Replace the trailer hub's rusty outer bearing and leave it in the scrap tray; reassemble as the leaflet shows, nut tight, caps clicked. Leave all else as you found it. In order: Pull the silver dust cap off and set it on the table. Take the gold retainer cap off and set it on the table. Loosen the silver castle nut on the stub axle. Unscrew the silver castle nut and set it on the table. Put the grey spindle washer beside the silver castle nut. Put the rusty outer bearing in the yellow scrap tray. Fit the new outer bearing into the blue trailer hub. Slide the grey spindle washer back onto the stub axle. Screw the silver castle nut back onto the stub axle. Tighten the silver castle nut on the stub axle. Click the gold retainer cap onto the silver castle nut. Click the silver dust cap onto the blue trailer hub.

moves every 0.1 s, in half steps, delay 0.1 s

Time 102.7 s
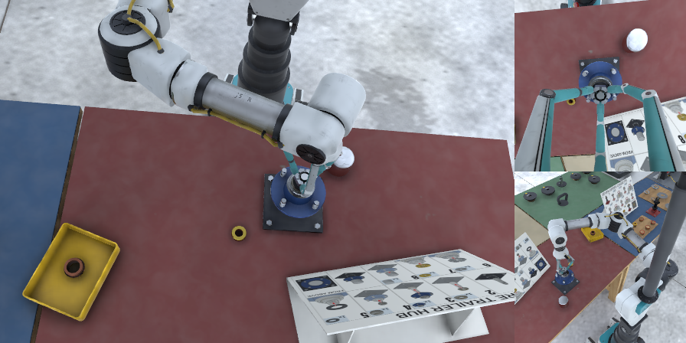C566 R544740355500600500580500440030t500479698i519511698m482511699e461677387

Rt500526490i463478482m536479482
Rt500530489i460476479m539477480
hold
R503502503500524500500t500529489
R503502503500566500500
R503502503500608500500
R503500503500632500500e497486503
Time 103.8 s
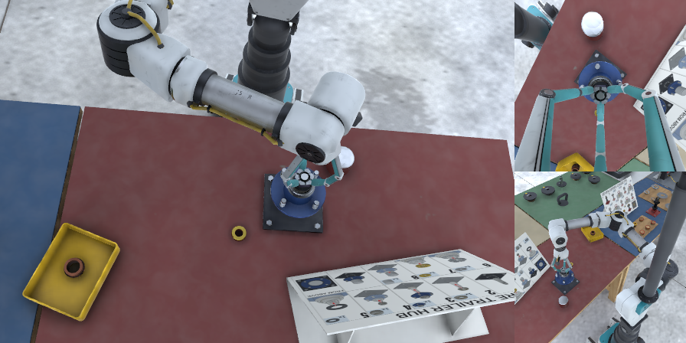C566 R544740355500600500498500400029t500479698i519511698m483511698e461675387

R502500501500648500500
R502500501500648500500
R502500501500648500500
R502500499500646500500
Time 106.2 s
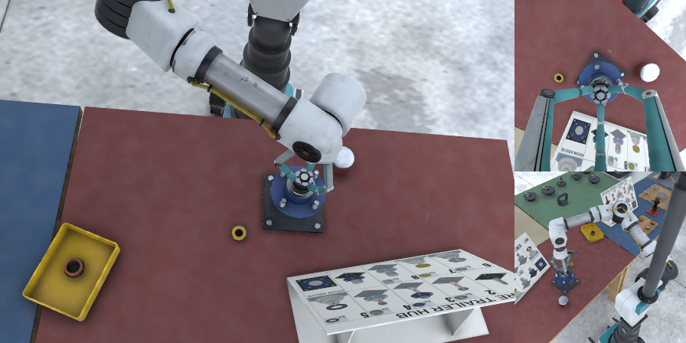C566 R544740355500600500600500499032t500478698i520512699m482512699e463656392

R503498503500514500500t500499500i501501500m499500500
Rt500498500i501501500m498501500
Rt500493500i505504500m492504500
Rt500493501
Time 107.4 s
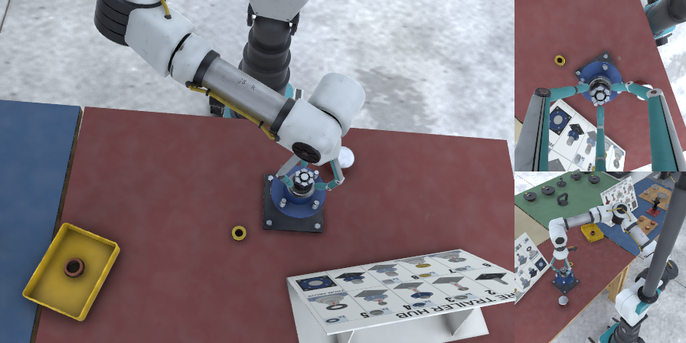C566 R544740355501600500584499554051t500468699i527516699m473516699e462660391

R502498501498354501500e498520494
R502498501499354502500
R502498501498354501500
R502500501500354500500
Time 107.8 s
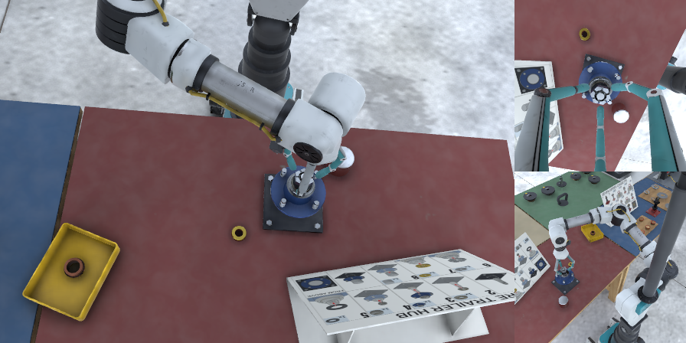C566 R544740355500600500520500598051t500468699i527516699m473516699e462663390

R501498502500354500500
R501500502500354500500
R503498503498354501500
R503498503498354501500
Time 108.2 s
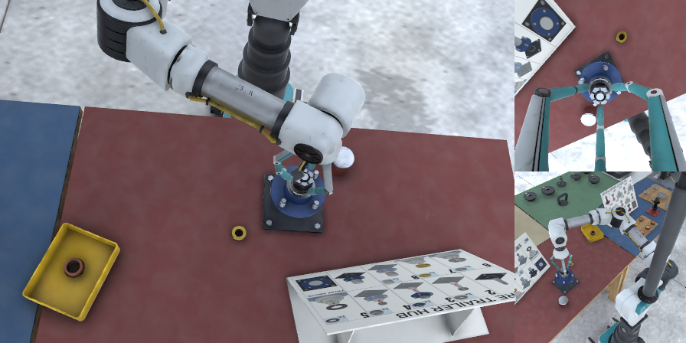C566 R544740355500600500444500583051t500468699i527516699m473516699e461667389

R502498501500354500500
R502498501500354500500
R502498501500354500500
R502498501500354500500
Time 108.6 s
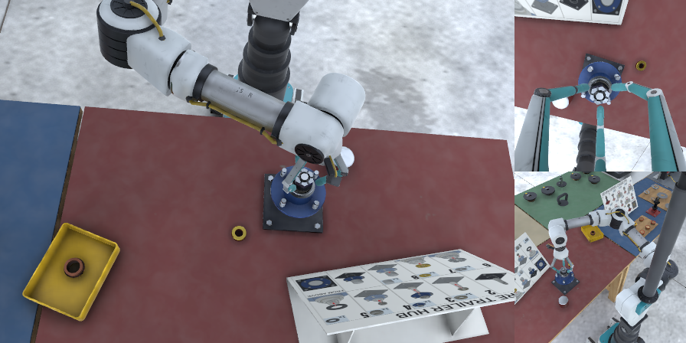C566 R544740355500600500401500517051t500468699i527516699m473516699e461670388

R502498501498354501500e499510498
R502498501498354501500
R502500501500352500500
R502500501500352500500
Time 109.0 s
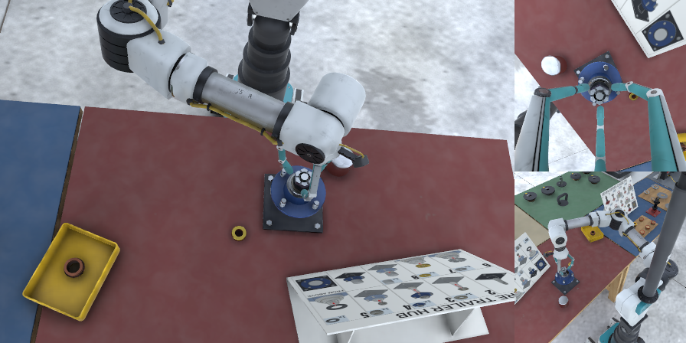C566 R544740355500600500419500441051t500468699i527516699m473516699e461672388

R502500501500354500500
R502498501500354500500
R501496504500354500500
R503498503500360500500t500503500i498499500m502498500
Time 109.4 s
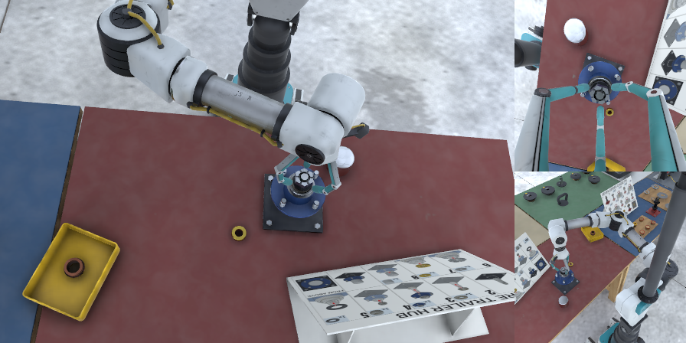C566 R544740355500600500497500400051t500468699i527516699m473516699e461675387

R502498501500388500500t500509500i493496500m507495500
R502498501498422501500t500512500i490494500m510494500
R502498501498456501500t500512500i491494500m510494500
Rt500501500i500500501m500501500
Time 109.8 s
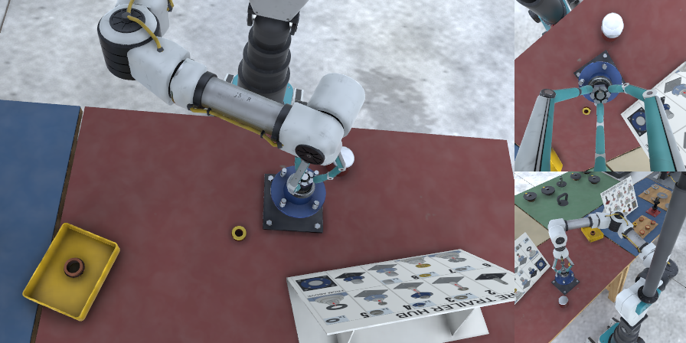C566 R544740355500600500544500410034t500477700i520512699m480511699e461677387

Rt500513495i485491494m515492494
Rt500525490i470481486m531483486
Rt500534486i460476479m540477480
hold
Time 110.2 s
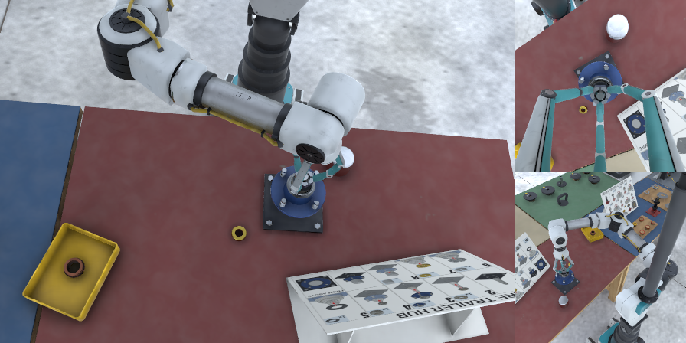C566 R544740355500600500549500413029t500479699i519511699m482511698e461677387

R502498501500528500500t500532487m538478481
R502498499500572500500
R502498499500612500500m538477481
R502498499500634500500e501486502
R502498499500644500500
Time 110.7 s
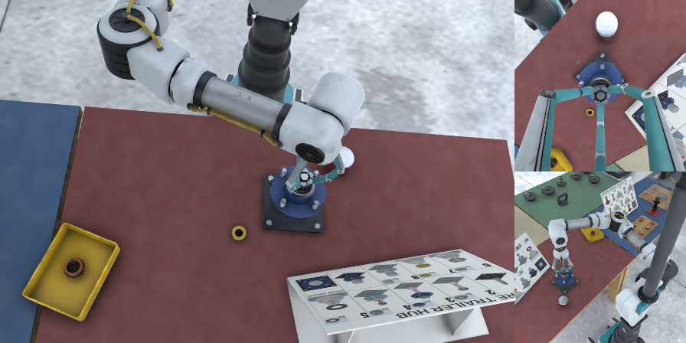C566 R544740355500600500514500401029t500479698i519511699m482511698e461676387

R502498499500646500500
R502498499500648500500
R502498499500648500500
R502498499500648500500
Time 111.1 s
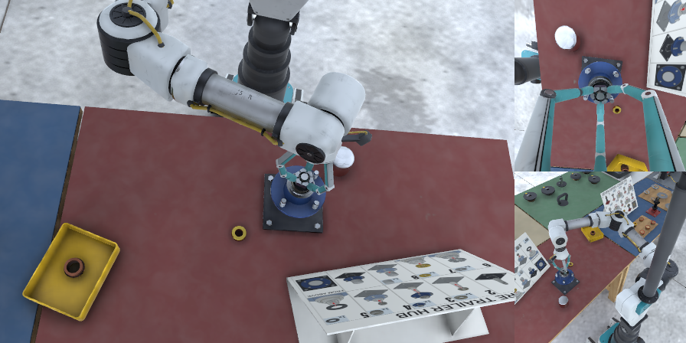C566 R544740355500600500448500414029t500479698i519511698m482511698e461674387

R502498499500648500500
R500498500500648500500e497480505
R500498500500650500500
R500498500500650500500
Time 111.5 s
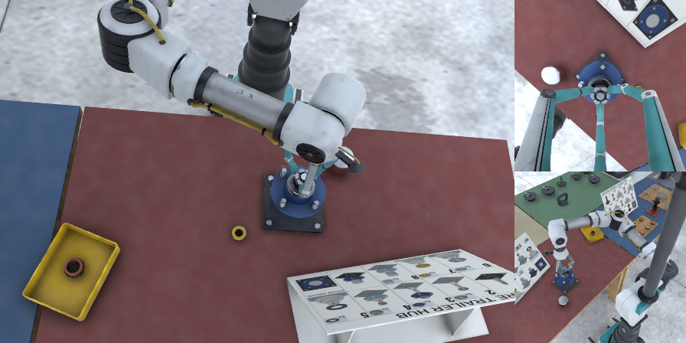C566 R544740355500600500403500477029t500479698i518511698m482511698e461672388

R500498500500648500500
R500498500500648500500
R500498500500648500500
R500498500500648500500
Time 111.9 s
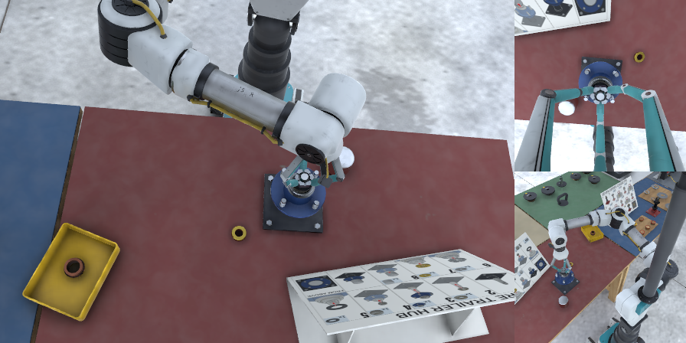C566 R544740355500600500422500563029t500479698i518511698m482511698e461668388

R500498500500648500500
R501498502500648500500
R501498502500648500500
R501498502501648502500e504472507
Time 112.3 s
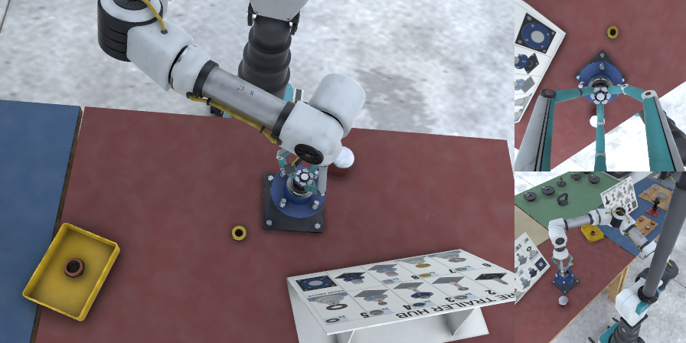C566 R544741355501600500481500598029t500480698i518512698m482511698e461666389

R501498502501646502500
R501498502501646502500
R501498502500646500500t500530488i462475480m538476480
R501498502500646500500
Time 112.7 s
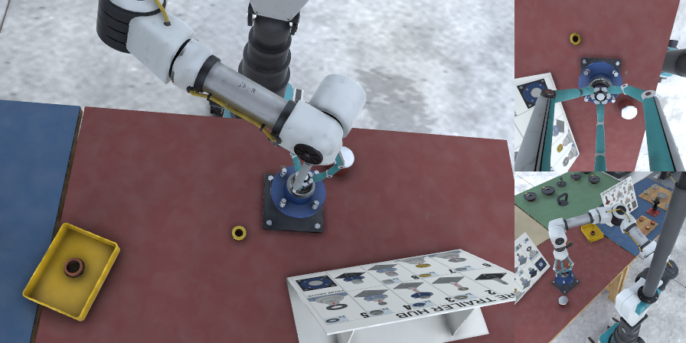C566 R544741355500600500558500582029t500480698i518512698m482511698e462662390

R501496502500646500500t500529489i463476481m536477482
R502496501500626500500t500514495i482488493m518488493
R502498501500596500500t500499500i499500500m500500501
R502498501500560500500i501501500m499500500
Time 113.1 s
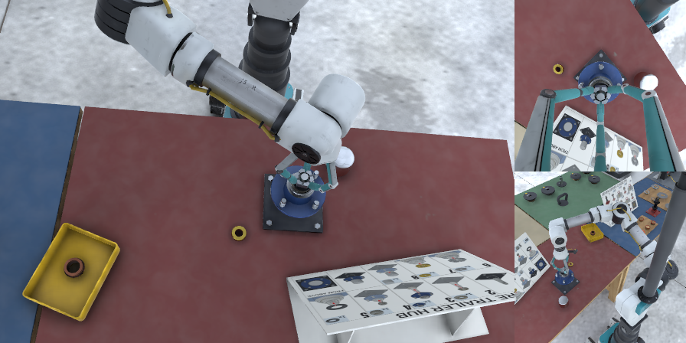C566 R544741355500600500599499517030t500479698i519511699m482511698e462658391

R501498502501532502500t500499500m498501500
Rt500499500i500501500
Rt500497500i501502500m498501500
Rt500493500i506504500m493503500
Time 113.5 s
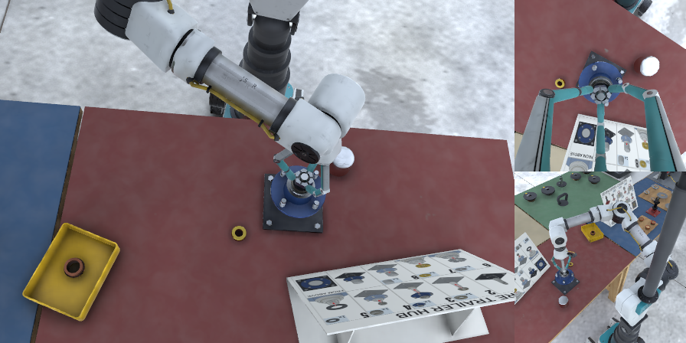C566 R543741355500600500600500491035t500477698i522513699m480513699e463657392

R502498501t500493500
Rt500495501
R503498503500486500500
R503498503500446500500t500499501m499500501
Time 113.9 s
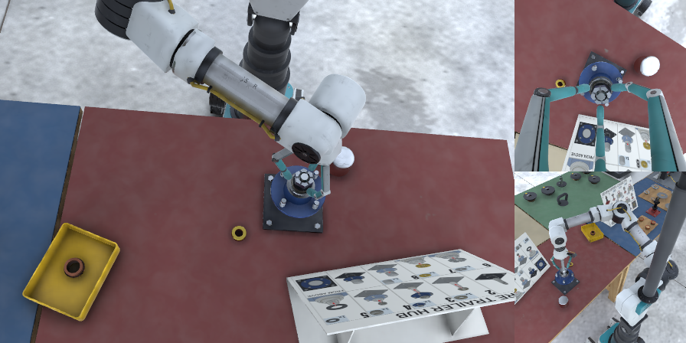C566 R543741355500600500600500490049t500469699i527516699m473516699e463657392

R502498501500404500500
R502498501500372500500
R502498501500360500500
R502498501498356501500
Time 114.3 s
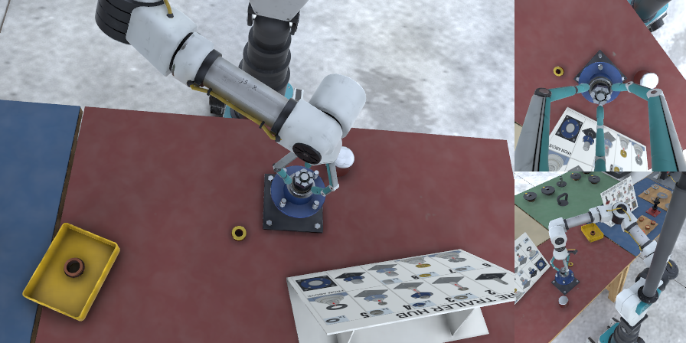C566 R543740355500600501595500530051t500468700i527517699m472516700e463659391

R502498501499354498500
R502498501500352500500e496520493
R502500501500352500500
R502498501498354501500
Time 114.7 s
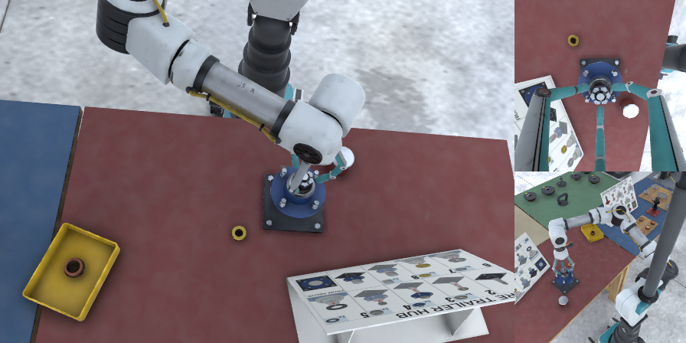C566 R544740355500600500545499589051t500468700i527517699m472516700e462664390

R503498503498354501500
R503498503500354500500
R502500501500352500500
R502498501500352500500
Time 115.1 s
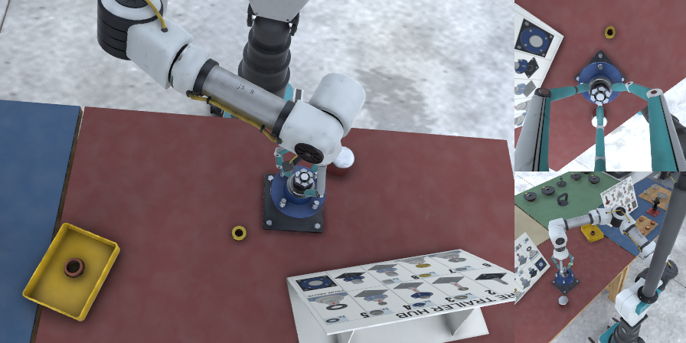C566 R544740355500600500467500594051t500468700i527517699m472516700e461667389

R502498501500352500500
R503498503500354500500
R502498501500354500500
R502498501500354500500e498512499
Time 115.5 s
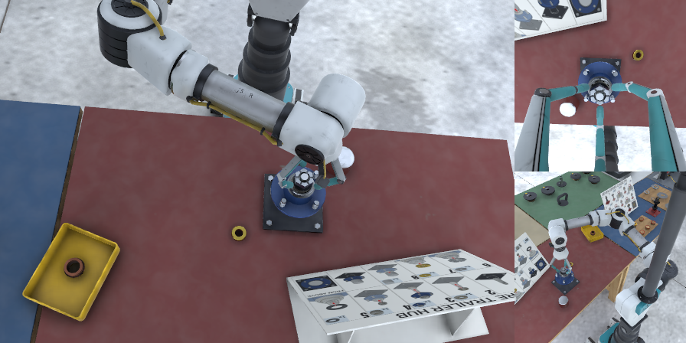C566 R543740355500600500409500541051t500468700i527517699m472516700e461670388

R501498502500352500500
R501498502498352501500
R502498501500352500500
R502500501500354500500
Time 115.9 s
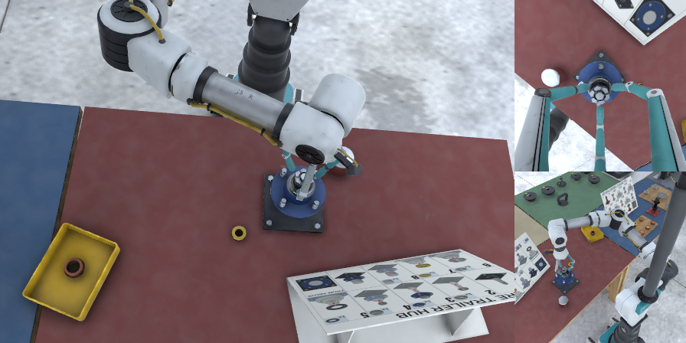C566 R543740355500600500407500463051t500468700i527517699m472516700e461672388

R502500501500354500500
R503498503500354500500
R502498501500352500500
R502498501500352500500
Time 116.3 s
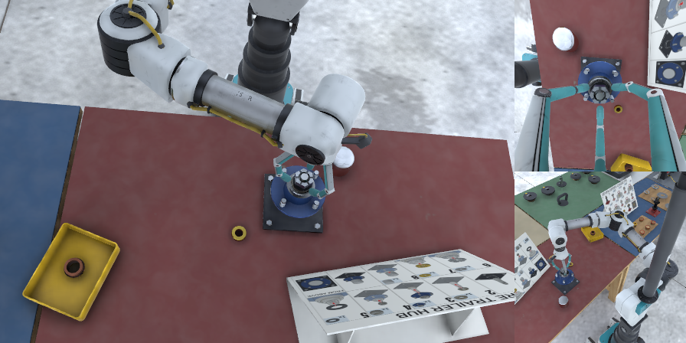C566 R543741355500600500462500407051t500468700i527517699m472516700e461675387

R502500501500362500500t500504500i498498501m504498500
R502498501500390500500t500510500i493495501m509495500
R503498503500424500500t500512500i490494500m511494500
Rt500512500i489494500m511494500
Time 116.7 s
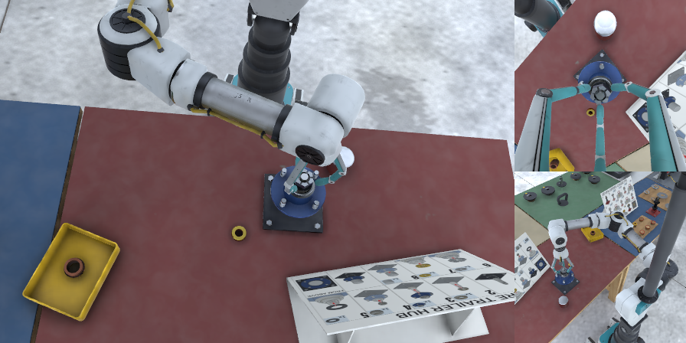C566 R544741355500600500536500407043t500473700i525515700m476514700e461677387

R502498501500482500500t500505498i494496498m506497498
Rt500517493i479487491m522488490
Rt500529487i465478482m536479481
Rt500533486i460476479m540477479
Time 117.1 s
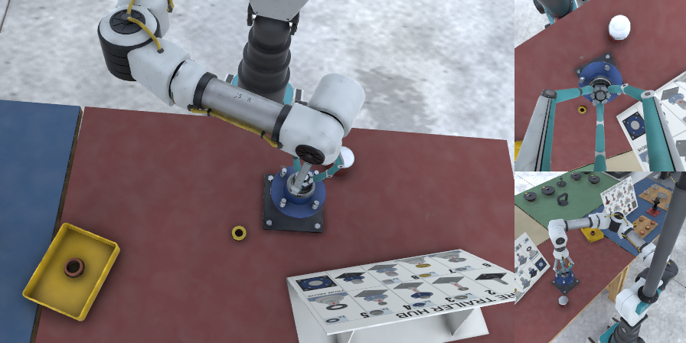C566 R544741355500600500552500415031t500478699i519512700m481510700e461677387

Ri461476480
R502496501498532501500
R502496501500576500500
R502496501500616500500t500531488e501486502
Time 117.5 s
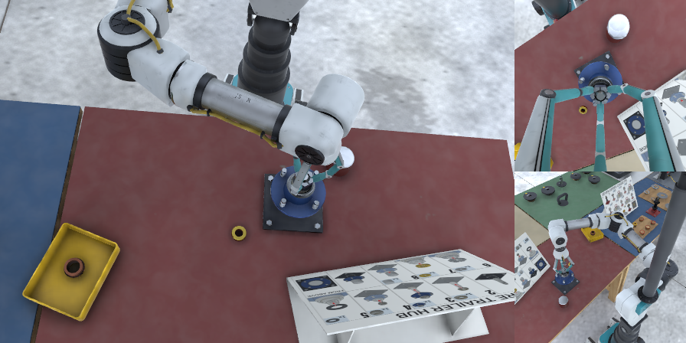C566 R543741355500600500546500411029t500479698i519511699m483510699e461678387

R502496501500636500500
R502496501501644502500
R502496501500646500500
R502496499500648500500
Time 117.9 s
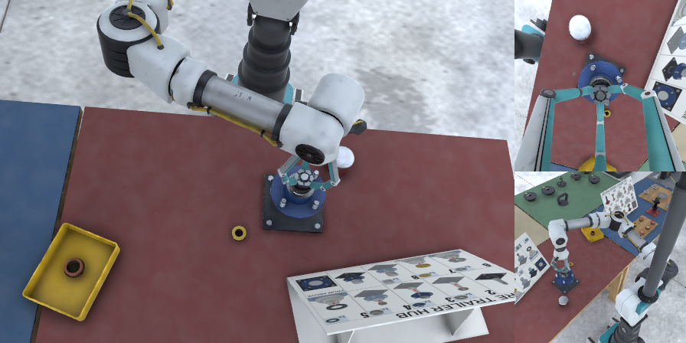C566 R543741355500600500476500403029t500479698i519511699m483510699e461675387

R502496499500648500500
R502496499500648500500
R502496499500648500500
R502496499500646500500
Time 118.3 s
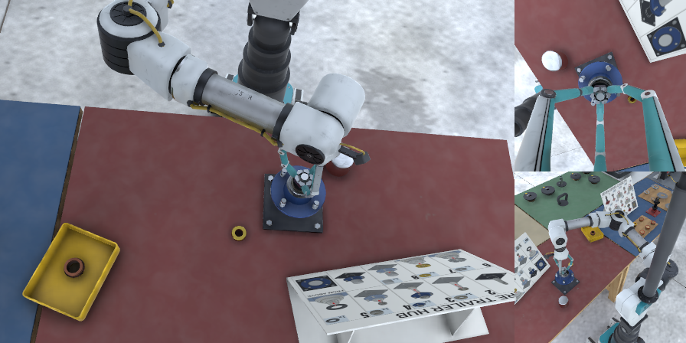C566 R544741355500600500413500450029t500479698i519511699m482510699e461674387

R502496499500646500500e503478503
R502496499500648500500
R502496499500648500500
R500496500500648500500
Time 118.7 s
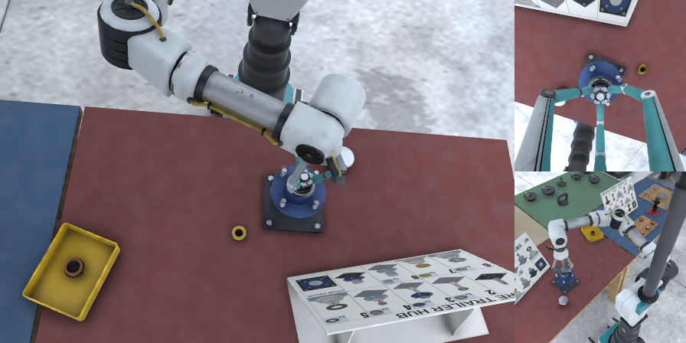C566 R544741355500600500404500528029t500479698i519511699m482510699e461671388

R500496500500648500500
R500496500500648500500
R500496500500648500500
R500496500500646500500
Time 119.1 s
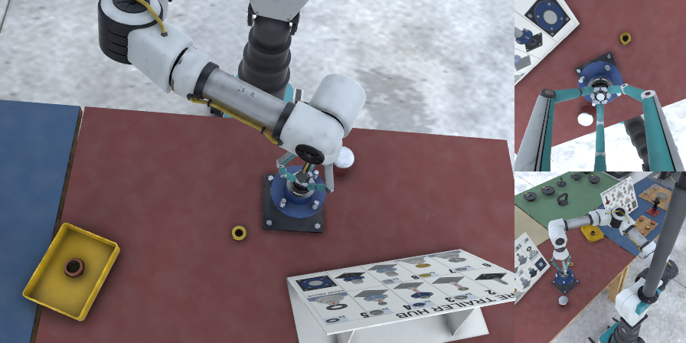C566 R544741355500600500454500589029t500479698i519511699m482511699e461668388

R500496500500646500500
R501496502500648500500
R501496502500648500500i461475479m539476479e502474508
R501496502500648500500
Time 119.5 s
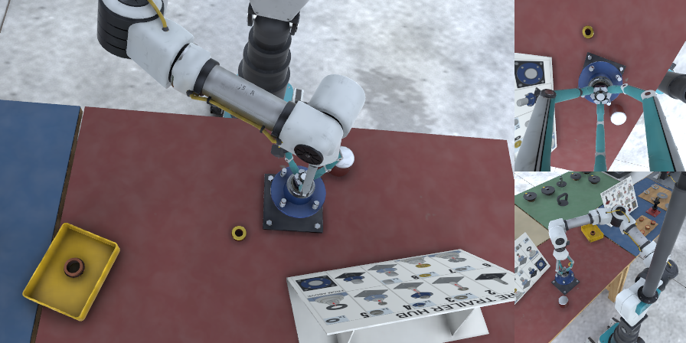C566 R544741355501600500532500595029t500479698i519511699m482511699e461665389

R501496502501648502500
R501496502501646502500
R501496502500646500500t500528490i465477482m536478482
R501496502500624500500t500513496i483489494m517490494
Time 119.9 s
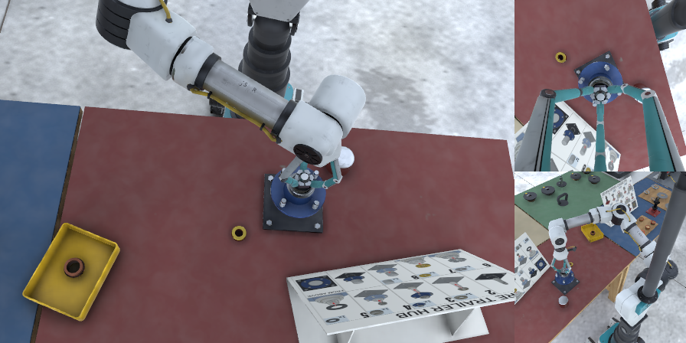C566 R544741355500600500591500542029t500479698i519511699m482511699e462661390

R501496502500594500500t500499500i500501500m499500500
R501496502500558500500i501501500m499500500
Rt500498500m498500500
Rt500498500i501501500m498500500
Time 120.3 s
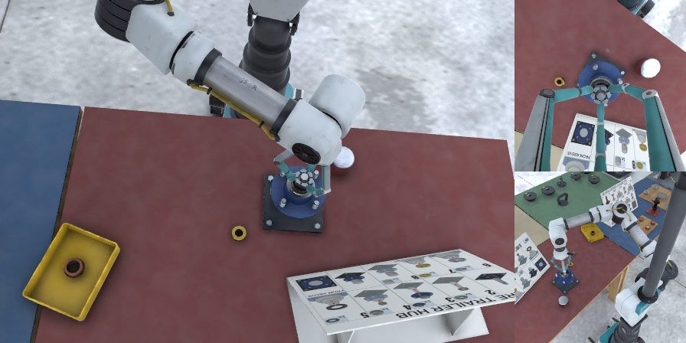C566 R544741354500600500600500493034t500477698i522512700m481512699e463658391

Rt500497500i502502500m497501500
Rt500493501i506504500m492504500
Ri505503500m494504500
Rt500495501
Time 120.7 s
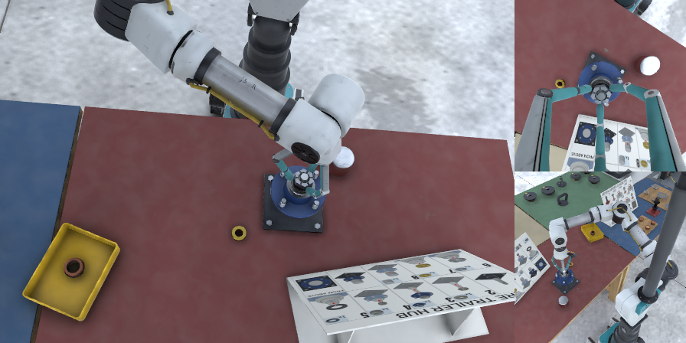C566 R543741355500600500600500490045t500472699i526515700m475515699e463657392

R503500503500482500500i501500500
R503500503500442500500
R502498501500400500500
R502498501500370500500
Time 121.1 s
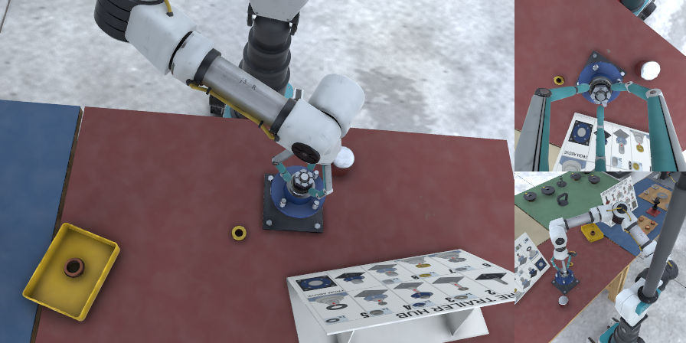C566 R544741355501600500600499506050t500469700i527516700m473516699e463658391

R502498501498358501500
R502498501498354501500
R502498501498354501500e499520496
R502498501501352502500
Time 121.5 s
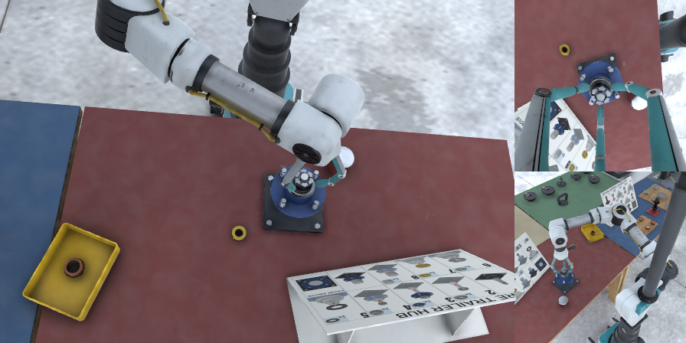C566 R544741355501600500568500573050t500469700i528516700m473516699e462662390

R502498501500352500500
R502498501500352500500
R503498503500354500500
R502498501498354501500
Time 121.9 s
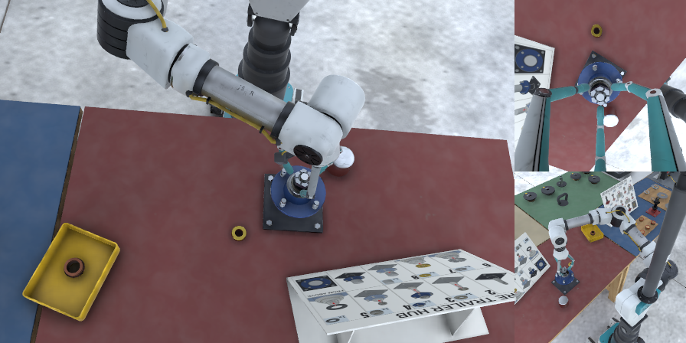C566 R544741355500600501494499600050t500469700i528516700m473516699e461666389

R502498501498352501500
R502498501498352501500
R502500501500352500500
R502498501500352500500
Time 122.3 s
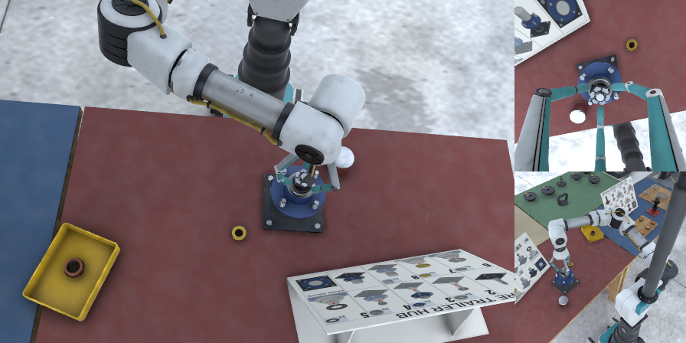C566 R544741355500600500423500564050t500469700i528516700m473516699e461669388

R502500501500352500500e501518496
R503498503500352500500
R501498504500354500500
R503498503500354500500
